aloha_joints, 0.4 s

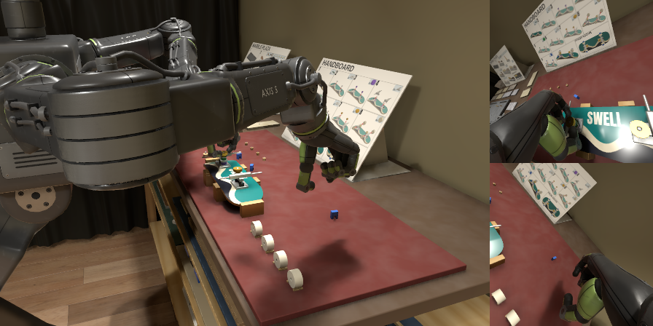R joints 114 73 -113 115 82 -53 25, 473 -295 131, -1 0 -100, 94 35 0, 22, tips 17 21 107, 17 72 108, 7 43 74, -10 40 66, -22 39 60. L joints 100 19 -105 122 66 -101 135, 402 60 78, 0 -2 -100, -85 -53 1, 11, tips 17 -29 106, 18 -65 108, 7 -43 74, -10 -40 66, -21 -39 59. Torso joints 402. Base. Camera 136 -851 425, 31 88 -36, 94 -34 -1
[1.747, 0.327, -1.828, 2.132, 1.149, -1.761, 2.365, 0.11, 0.017, -0.029, 0.106, 0.018, -0.065, 0.108, 0.007, -0.043, 0.074, -0.010, -0.040, 0.066, -0.021, -0.039, 0.059, 1.993, 1.281, -1.966, 2.007, 1.428, -0.932, 0.437, 0.23, 0.017, 0.021, 0.107, 0.017, 0.072, 0.108, 0.007, 0.043, 0.074, -0.010, 0.040, 0.066, -0.022, 0.039, 0.060, 0.402, 0.000, 0.000, 0.000]

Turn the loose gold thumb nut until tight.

[1.870, 0.100, -1.970, 1.787, 1.682, -1.796, 2.954, 0.04, 0.017, -0.034, 0.106, 0.018, -0.060, 0.108, 0.007, -0.043, 0.074, -0.010, -0.040, 0.065, -0.021, -0.039, 0.059, 1.992, 1.280, -1.967, 2.009, 1.425, -0.931, 0.441, 0.23, 0.017, 0.021, 0.107, 0.017, 0.072, 0.108, 0.007, 0.044, 0.073, -0.010, 0.040, 0.066, -0.021, 0.039, 0.060, 0.402, 0.000, 0.000, 0.000]
